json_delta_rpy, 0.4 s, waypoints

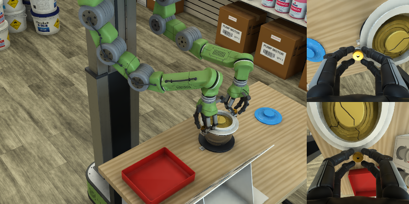R 520 42 975, 0 0 -100, 99 -15 0, 15, tips 18 -16 146, 18 16 146, -18 16 146, -18 -15 146. L 524 238 976, 0 0 -100, -38 -92 0, 15, tips 19 15 147, 18 -16 147, -18 -15 147, -18 16 147. Base. Camera 1319 -942 2049, -60 52 -60, 64 77 2

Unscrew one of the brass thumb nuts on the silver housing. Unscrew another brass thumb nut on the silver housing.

{"right": {"position": {"x": 0.1, "y": 0.1, "z": 0.0}, "rotation": {"roll": 0.0, "pitch": 0.0, "yaw": 0.1}, "grip": 0.06, "thumb": {"thumb_x": 0.0, "thumb_y": 4.0, "thumb_z": 0.0}, "index": {"index_x": 0.0, "index_y": -4.0, "index_z": 0.0}, "middle": {"middle_x": 0.0, "middle_y": -4.0, "middle_z": 0.0}, "ring": {"ring_x": 0.0, "ring_y": 4.0, "ring_z": 0.0}}, "left": {"position": {"x": 0.2, "y": 0.1, "z": 0.2}, "rotation": {"roll": 0.0, "pitch": 0.0, "yaw": 0.1}, "grip": 0.04, "thumb": {"thumb_x": 0.0, "thumb_y": -5.0, "thumb_z": 0.0}, "index": {"index_x": 0.0, "index_y": 5.0, "index_z": 0.0}, "middle": {"middle_x": 0.0, "middle_y": 5.0, "middle_z": 0.0}, "ring": {"ring_x": 0.0, "ring_y": -5.0, "ring_z": 0.0}}, "base": {"forward": -0.1, "left": 0.2, "turn_left": 0.0}}
